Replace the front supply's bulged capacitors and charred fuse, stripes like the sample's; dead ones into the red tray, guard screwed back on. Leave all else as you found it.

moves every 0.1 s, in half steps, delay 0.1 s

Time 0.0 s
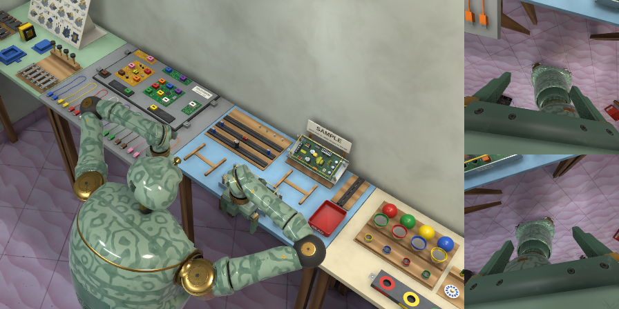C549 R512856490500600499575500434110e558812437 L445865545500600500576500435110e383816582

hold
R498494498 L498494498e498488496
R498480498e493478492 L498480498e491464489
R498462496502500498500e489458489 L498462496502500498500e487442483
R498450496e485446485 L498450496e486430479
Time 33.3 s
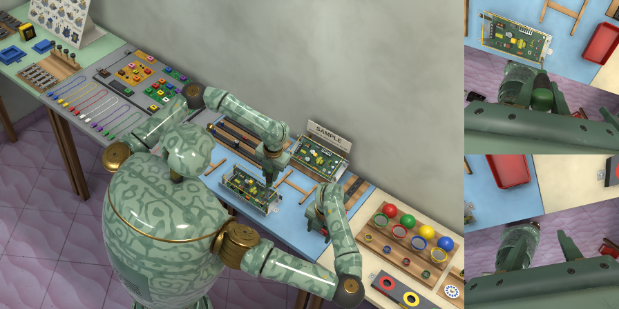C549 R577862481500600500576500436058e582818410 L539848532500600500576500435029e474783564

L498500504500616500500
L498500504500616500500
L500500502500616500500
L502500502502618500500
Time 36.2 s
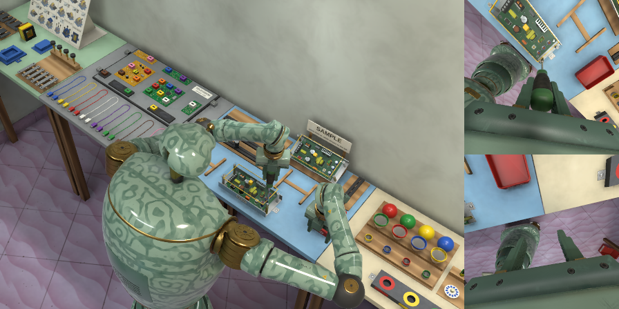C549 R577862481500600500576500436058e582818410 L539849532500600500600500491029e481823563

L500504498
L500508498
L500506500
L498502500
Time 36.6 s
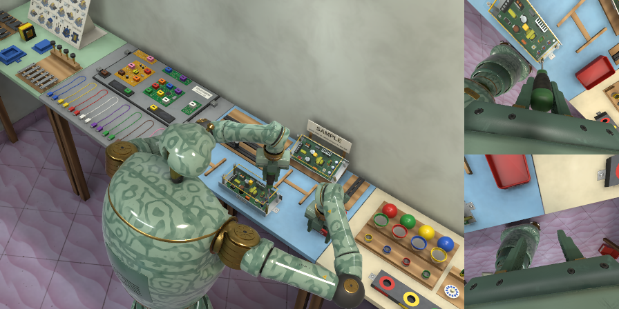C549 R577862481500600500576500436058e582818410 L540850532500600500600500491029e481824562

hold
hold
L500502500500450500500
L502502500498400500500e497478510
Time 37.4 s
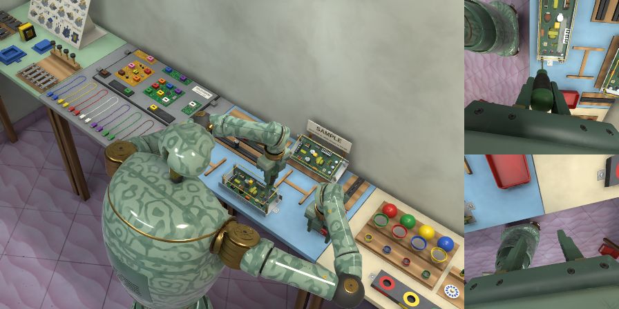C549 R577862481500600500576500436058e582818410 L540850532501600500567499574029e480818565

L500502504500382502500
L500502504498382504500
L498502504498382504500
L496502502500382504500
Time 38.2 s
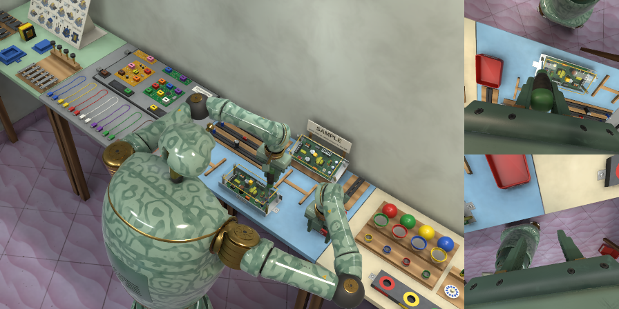C549 R577862481500600500576500436058e582818410 L541850534501600501413501549029e477798568

L494502500498382502500
L496502498498384502500
L496502498498382502500
L496502496498382502500
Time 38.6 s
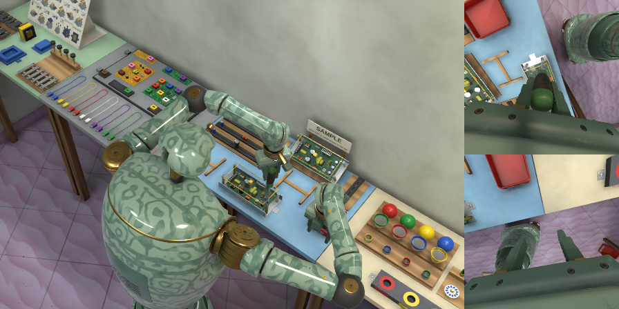C549 R577862481500600500576500436058e582818410 L540850534501600500408501462029e475788566

L496502496500384502500
L496502496500384502500
L498502496500384500500e501472480
L498502496500384500500e501488490
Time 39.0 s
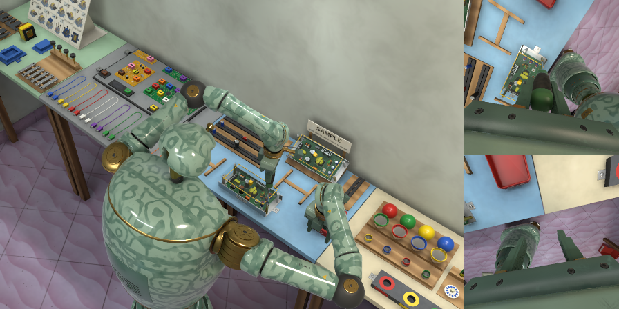C549 R577862481500600500576500436058e582818410 L539850533500600500472500404029e474779561

L500502496500384500500e502500498
L500502496500384500500e502500498
L500502496500384500500e502500498
L502502496500382500500e504508502
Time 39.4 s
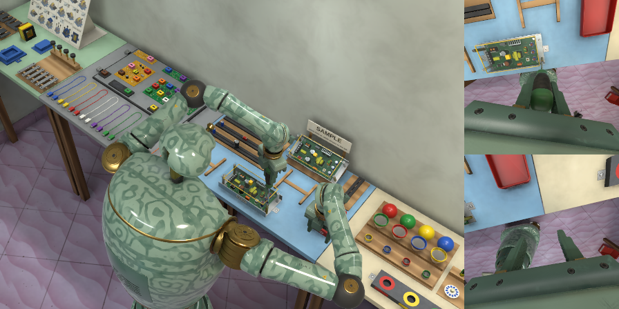C549 R577862481500600500576500436058e582818410 L539850533500600500548500412029e474777560

L502502498500384500500e504508502
L502500498500392500500e504502498
L502494500500434500500
L500486500502486500500
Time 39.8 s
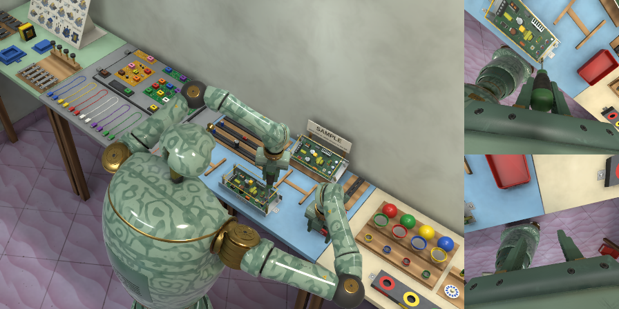C549 R577862481500600500576500436058e582818410 L540850532500600499599500486029e475778560

L496484500502546500500
L494490500500594500500
L496496502500614500500
L496498504500618500500
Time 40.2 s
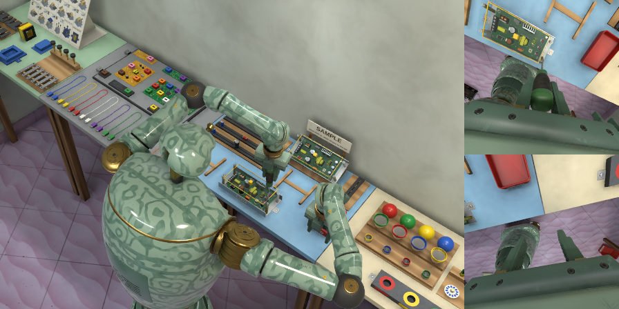C549 R577862481500600500576500436058e582818410 L539847532500600500584500446029e474780562

L496500502500618500500
L498500502500618500500
L500500504500618500500
L500500504500616500500
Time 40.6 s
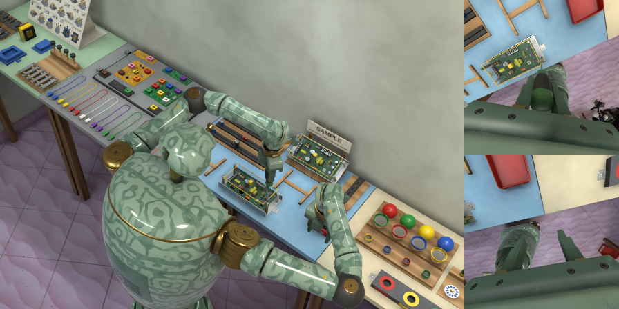C549 R577862481500600500576500436058e582818410 L539847533500600500509500400029e475791567

L500500504502618498500
L502498502502616498500
L502498502500616500500e510550499
L504500500500616500500
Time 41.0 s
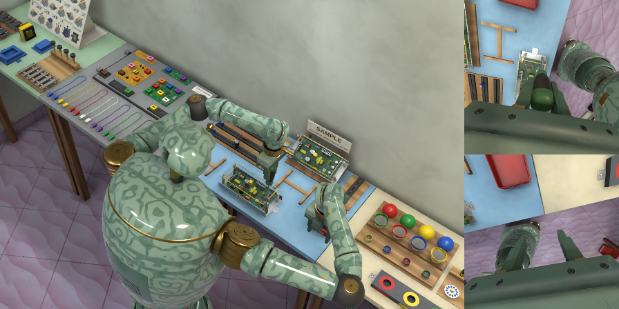C549 R577862481500600500576500436058e582818410 L539847534500600500428500431029e476801569

L504500500500618500500
L504500500502616500500
L504500498502618498500
L504500498500616498500e507526491
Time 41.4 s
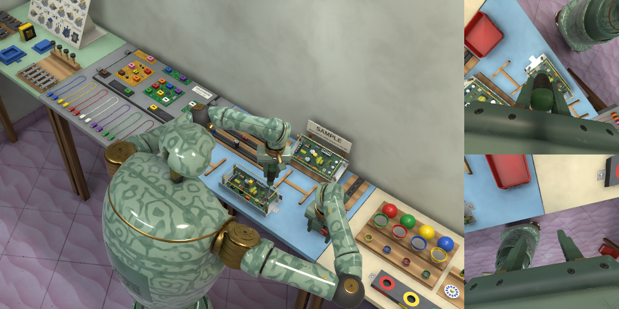C549 R577862481500600500576500436058e582818410 L540848534500600500401500513029e479811567

L502500498500616500500e504512494
L502498496500616500500e502500496
L502498494500616498500e502498498
L500500494500616498500e502500498
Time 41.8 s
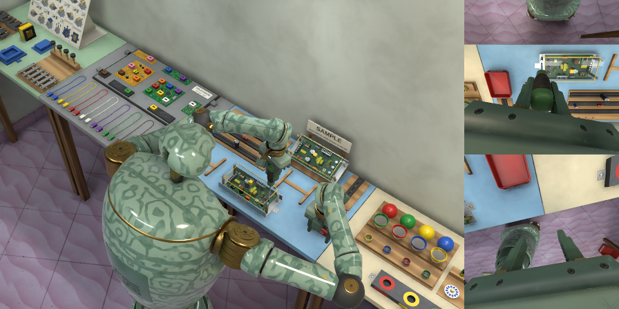C549 R577862481500600500576500436058e582818410 L541848534500600500448500585029e480814565

L500500494500618500500e502500498
L498498494500618500500e502500498
L498498496500618498500e502498500
L496498496500618498500
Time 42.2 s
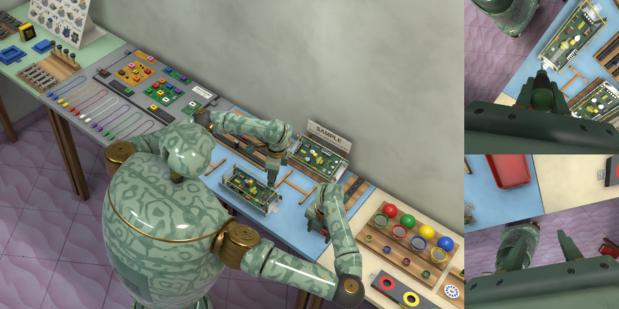C549 R577862481500600500576500436058e582818410 L541848532500600500534500594029e480814565

L494500496500618500500
L494502496500616500500
L496502498500616500500
L496502498502610500500
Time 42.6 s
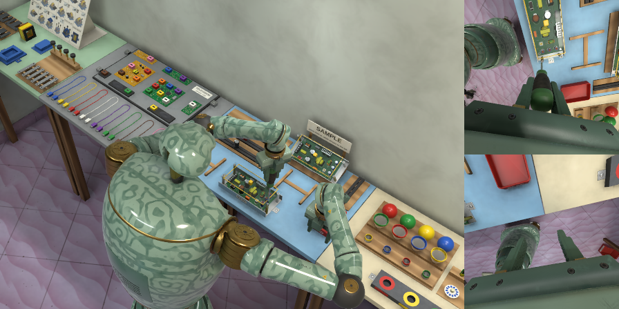C549 R577862481500600500576500436058e582818410 L540848532500600500595500532029e481819564

L496502498500568500500
L498502500500522500500
L498500500
hold
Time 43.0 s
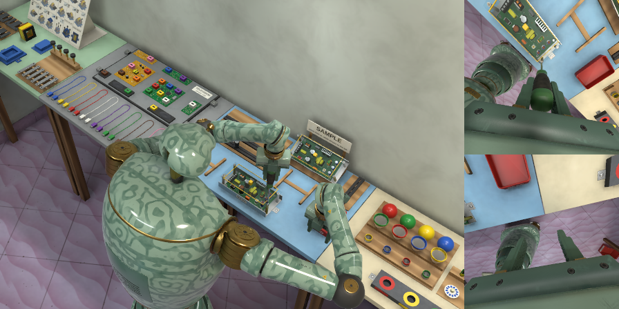C549 R577862481500600500576500436058e582818410 L540849532500600500600500490029e482824562

hold
hold
L500504500500500500500
L500510500
hold
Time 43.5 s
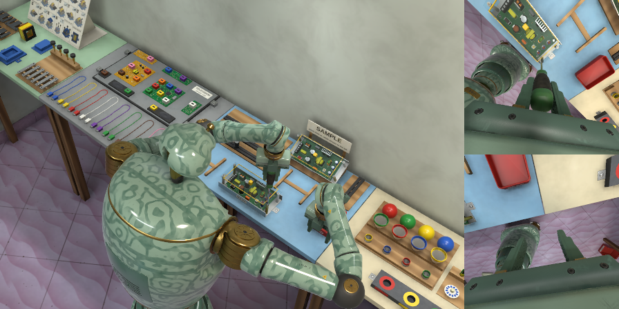C549 R577862481500600500576500436058e582818410 L540849532500600500600500491029e481824562

hold
L500508500
hold
L498506500
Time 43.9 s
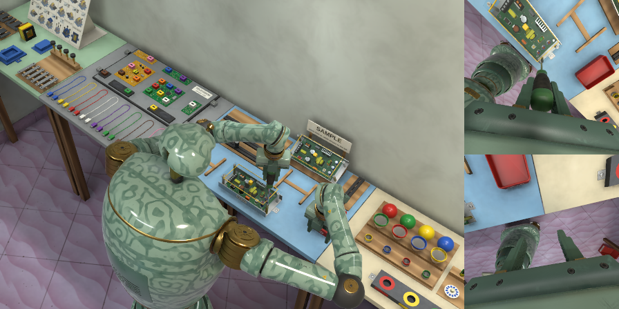C549 R577862481500600500576500436058e582818410 L540849532500600500600500491029e482824562

L500498500
L500488500
L498486498
hold
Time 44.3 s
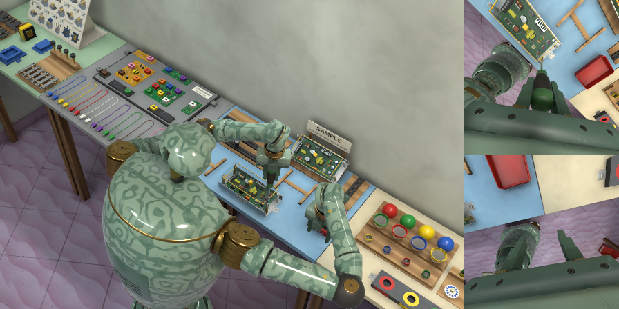C549 R577862482500600500576500436058e582818410 L540848532500600500600500491029e482823562

hold
hold
L500500504
L502500506
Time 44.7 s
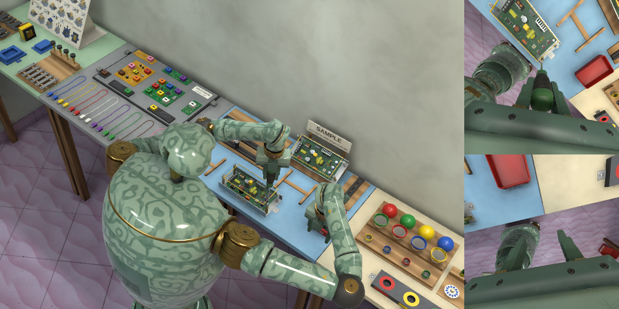C549 R577862481500600500576500436058e582818410 L540848532500600500600500491029e482822562

L502500506
L500500502
hold
hold
hold
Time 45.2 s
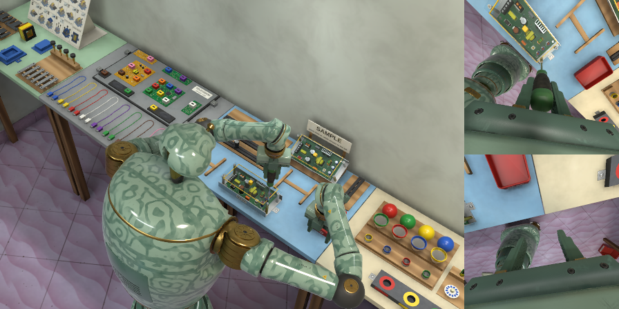C549 R577862481500600500576500436058e582818410 L540848533500600500600500491029e482823562

hold
L498502498
L498506498
L498508498
L498510500
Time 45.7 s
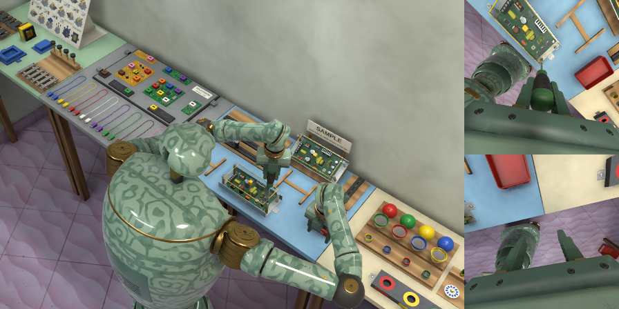C549 R577862481500600500576500436058e582818410 L540849533500600500600500491029e481823562

hold
L498502500
hold
hold
L500502500500450502500
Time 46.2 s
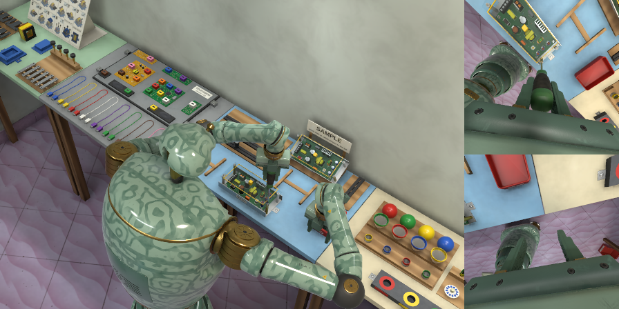C549 R577862481500600500576500436058e582818410 L540850533500600500600500491029e481825562

L500502500500400502500e497478510
L500502500500386502500
L500502500500384502500e489448521
L500502500500380502500
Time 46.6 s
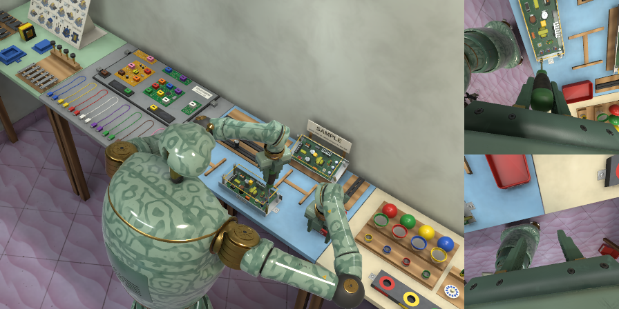C549 R577862481500600500576500436058e582818410 L540850533500600500588500547029e480821564

L500502502500384502500
L500502502500384502500
L498502502500382502500e494466504
L498502500500384502500
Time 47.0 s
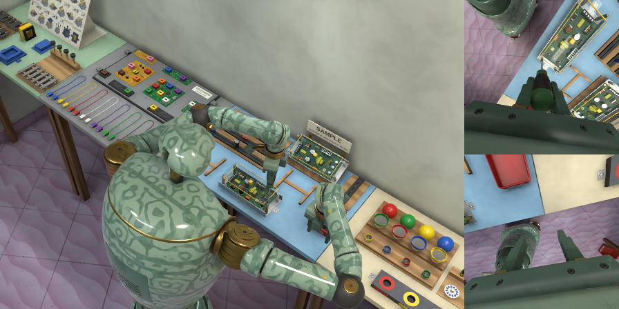C549 R577862481500600500576500436058e582818410 L541850533501600499517500599029e478809568

L498502500500384502500
L498502500500384502500
L498502500500384502500
L498502500500382502500
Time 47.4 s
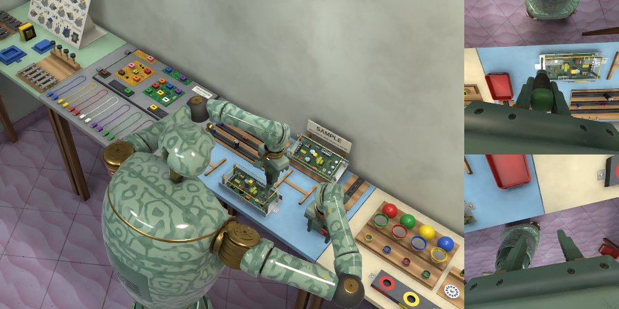C549 R577862481500600500576500436058e582818410 L540850533501600500434500575029e477800568

L496502498500384502500
L496502498500384502500
L498502498498382502500
L498504498498384502500
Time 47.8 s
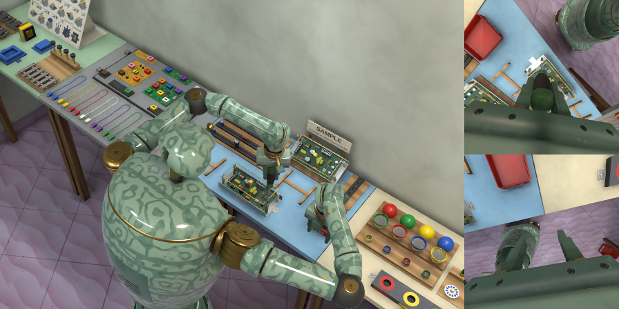C549 R577862481500600500576500436058e582818410 L540850533500600500400500494029e476790566

L498504498500382500500
L498504498500382500500e498454474
L500502498500384500500
L500502498500384502500e499484488
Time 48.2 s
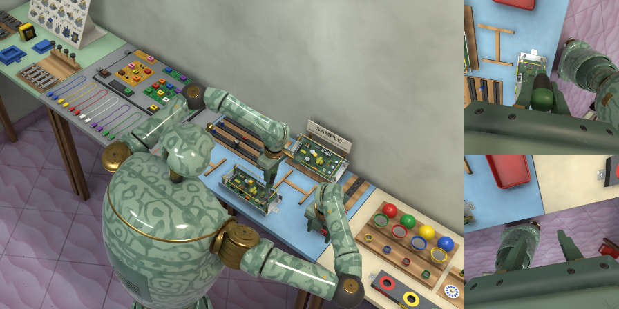C549 R577862481500600500576500436058e582818410 L540850533500600500442500419029e475781562

L500502498502382500500e502500498
L500502498502382500500e500504502
L500502498500384500500e502502500
L500502500500382500500e500502502
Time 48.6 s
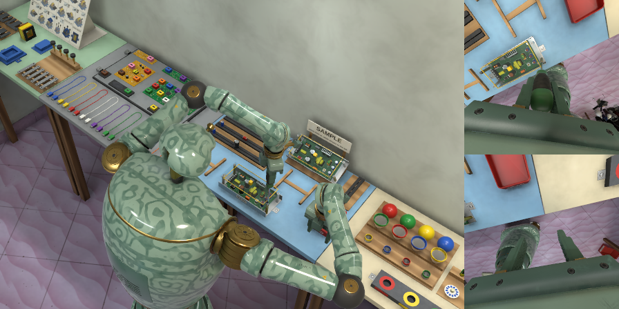C549 R577862481500600500576500436058e582818410 L540850533500600500516500401029e475778560

L500502498502384500500e504502498
L500502500502384500500e502500498
L500500500500390500500e502502500
L500494500500432500500
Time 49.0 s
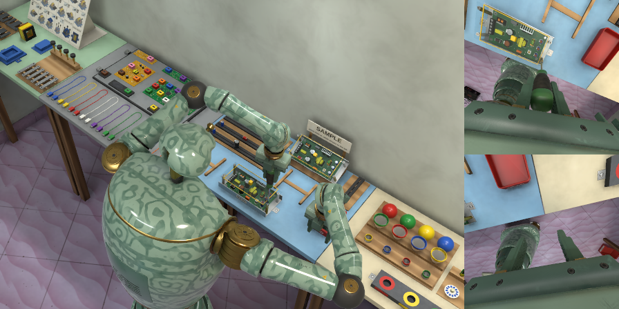C549 R577862481500600500576500436058e582818410 L540850532500600500592500461029e475778560

L500486500502484500500
L498484498502542500500
L498490498500584500500
L498496500500600500500
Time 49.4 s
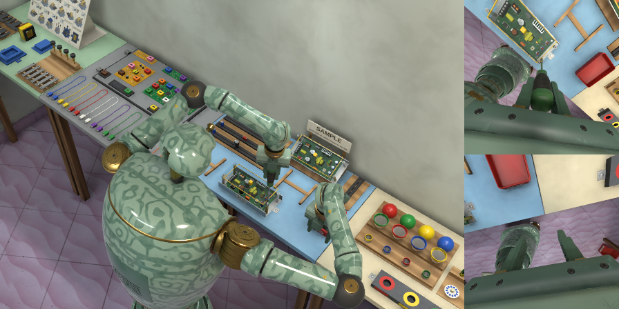C549 R577862481500600500576500436058e582818410 L540847532500600500597500477029e474778560

L498498502500602500500
L498498498500602500500
L500500498500600500500
L500502500500604500500
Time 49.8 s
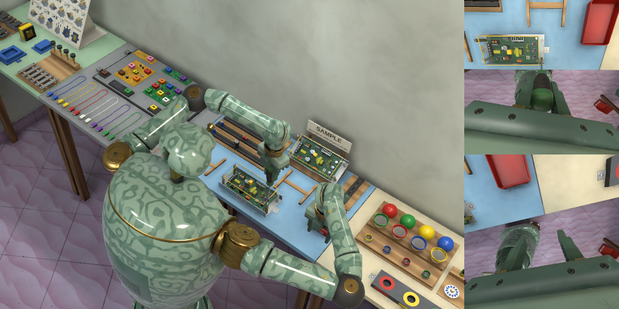C549 R577862481500600500576500436058e582818410 L540847533500600500553500415029e475787565

L498502502500596498500
L498500500500560498500
hold
L500498498
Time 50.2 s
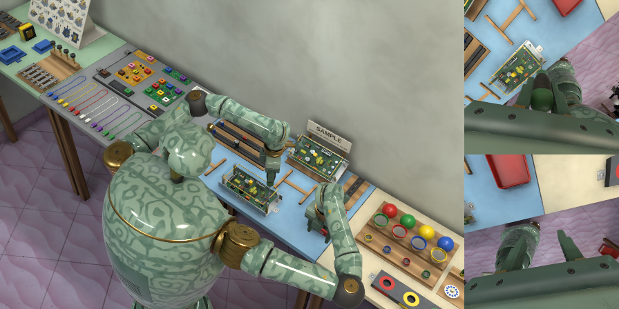C549 R577862482500600500576500436058e582818410 L540848533500600500491500400029e476795568

hold
hold
L498502500
L496504498
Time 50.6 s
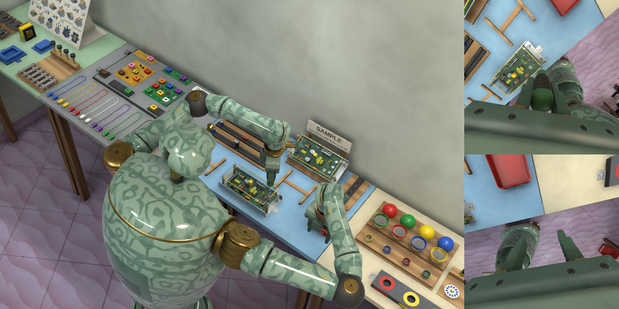C549 R577862481500600500576500436058e582818410 L540848533500600500490500400029e476795567

L498510498
L498512500
L498508500
hold
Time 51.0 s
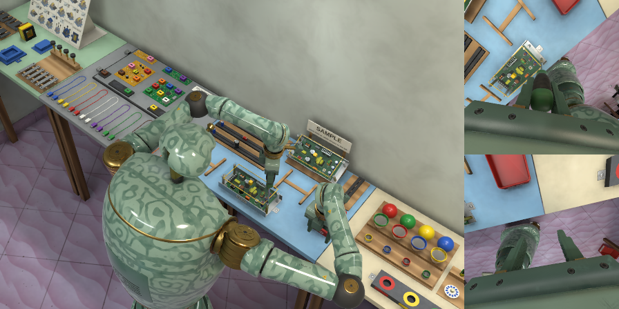C549 R577862481500600500576500436058e582818410 L540850533500600500491500400029e476796568

hold
L500502498500454502500
L500502498500408502500
L500502498500392500500
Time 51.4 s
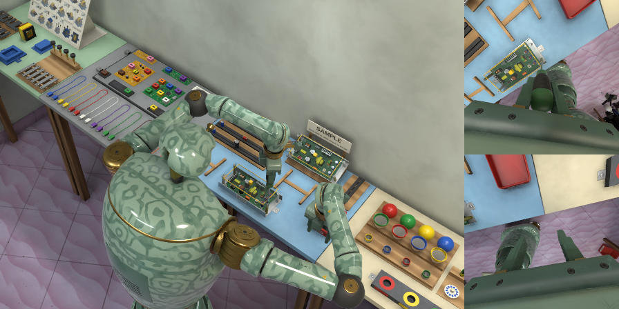C549 R577862481500600500576500436058e582818410 L540850533500600500514500401029e476794567

L500502498500390500500
L500502498500390500500e499466484
L500502498500390502500
L502502500500392500500
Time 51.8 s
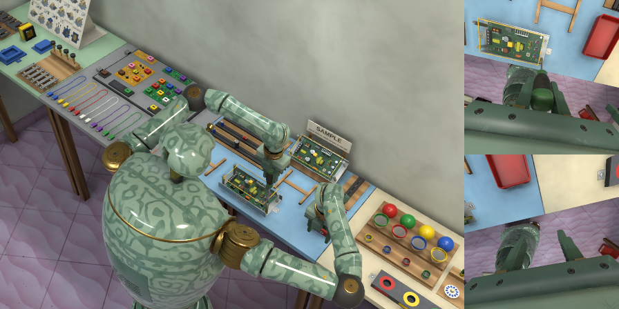C549 R577862481500600500576500436058e582818410 L540850532500600500583500445029e475785564

L502502500500390500500
L502502500500390500500
L500502500500398500500
L500502500500436500500
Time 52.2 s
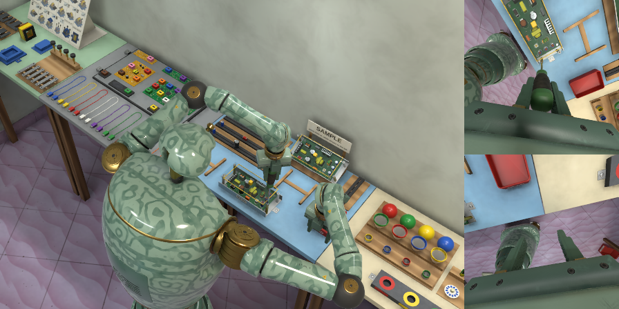C549 R577862481500600500576500436058e582818410 L540849532500600500597500524029e475777559

hold
hold
L498502500500500500500
hold
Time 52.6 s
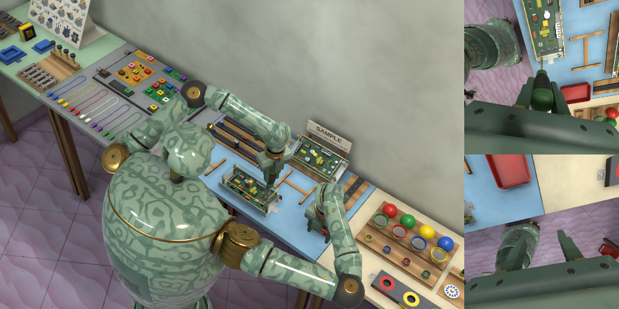C549 R577862481500600500576500436058e582818410 L540849532500600499591500542029e475774556

L500500500
L500492500
L498482498502510500500
L496478498502550500500
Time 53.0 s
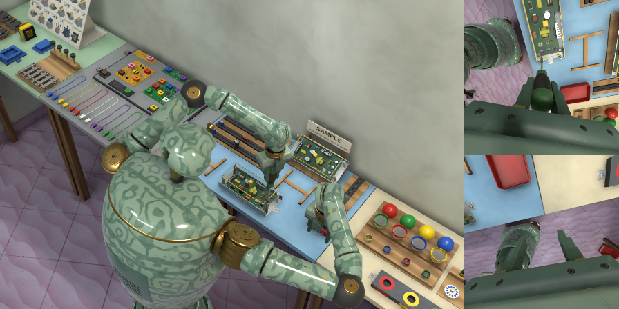C549 R577862481500600500576500436058e582818410 L540849533500600500591500541029e475774556

L496480500500592500500
L494482506498610500500
L489482511500612500500
L483486519500614500500
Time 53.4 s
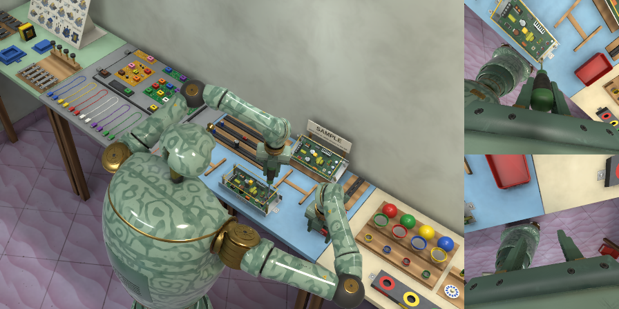C549 R577862481500600500576500436058e582818410 L540845533500600500599500485029e474778561

L480492525500614500500
L476496534500614500500
L475498538500614500500
L473498538500614500500
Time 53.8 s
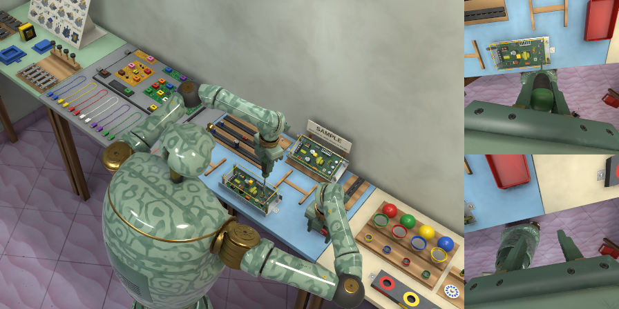C549 R577862481500600500576500436058e582818410 L535843540500600500542500409029e470787570

L473500538500614500500
L475500538502614500500
L477498538502612500500
L477498538500614500500
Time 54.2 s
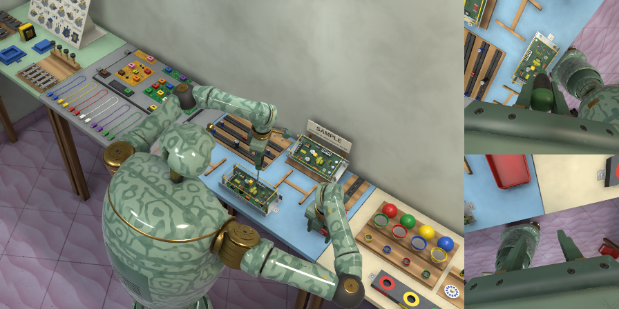C549 R577862481500600500576500436058e582818410 L530843548500600500468500405029e465797579

L477500538500614500500e483552519
L477500538502612500500e481552517
L477498538502612500500e479532516
L476498536500612500500e475510516
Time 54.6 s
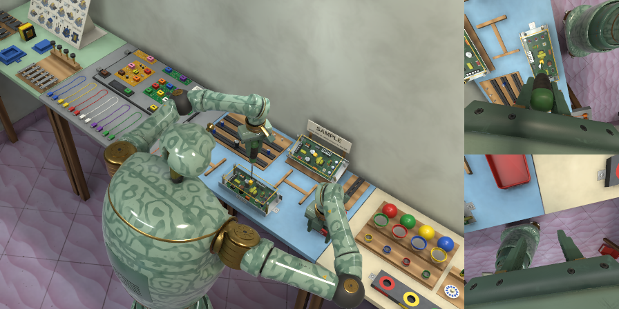C549 R577862481500600500576500436058e582818410 L524843558500600500403500474029e461808583

L476498536500614500500e471500516
L476500536502614500500e471498516
L478500536502614500500e469498516
L478498534500614500500e471498514
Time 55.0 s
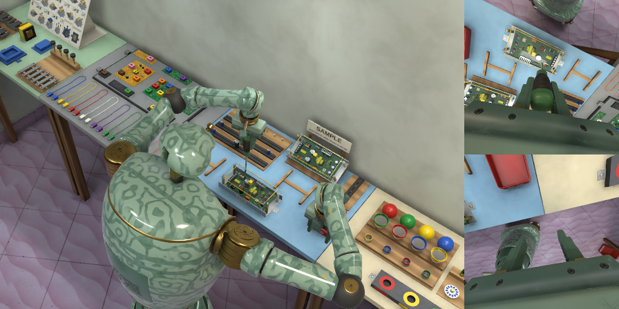C549 R577862481500600500576500436058e582818410 L519843566500600500418500557029e455810587

L476496534500614500500e469498514
L474498534500614498500e469504514
L476500534500614500500e471504512
L478500530500614500500e475500510
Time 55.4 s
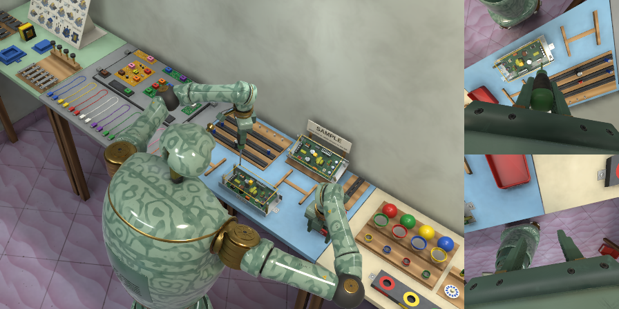C549 R577862481500600500576500436058e582818410 L514843574500600500491500600029e448810590

L482500525500612500500e478504508
L485506519500616500500e486524505
L489512511500616500500
L492514505502614500500
